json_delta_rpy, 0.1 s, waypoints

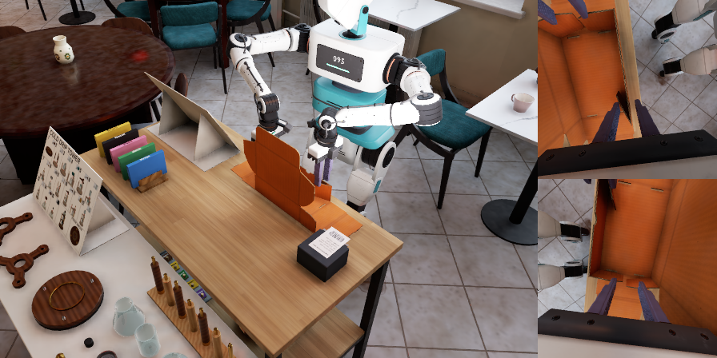R 478 -54 883, 1 1 -100, 99 -10 1, 49. L 421 151 882, 1 0 -100, -99 13 -1, 35. Base. Camera 1512 819 1943, -59 -49 -64, -65 76 1

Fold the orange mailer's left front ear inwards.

{"right": {"position": {"x": 0.7, "y": -2.3, "z": -10.3}, "rotation": {"roll": -0.1, "pitch": 1.4, "yaw": 0.1}}, "left": {"position": {"x": 17.7, "y": 27.3, "z": 22.7}, "rotation": {"roll": -4.5, "pitch": -0.2, "yaw": 0.1}, "grip": 0.00}, "base": {"forward": -0.1, "left": 0.0, "turn_left": 0.0}}
